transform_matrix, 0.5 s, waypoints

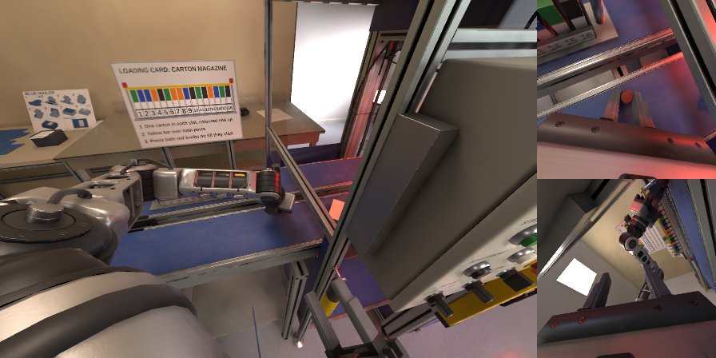R 252 43 1054, 47 84 26, -24 40 -88, 57. L 473 269 919, 48 13 -87, 24 -97 0, 21. Base. Head 36 38. Camera 110 51 1373, 64 46 -61, 59 -81 0
right matrix: 0.849 -0.241 0.470 0.252 -0.353 0.403 0.845 0.043 -0.393 -0.883 0.257 1.054; gripper: 0.057
left matrix: 0.841 0.244 0.483 0.473 0.209 -0.970 0.125 0.269 0.499 -0.004 -0.867 0.919; gripper: 0.021
base: 0.000 0.000 0.000
head: 0.628 0.662

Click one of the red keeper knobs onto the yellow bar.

left matrix: 0.841 0.240 0.484 0.484 0.206 -0.971 0.123 0.282 0.500 -0.004 -0.866 0.969; gripper: 0.011
head: 0.626 0.662
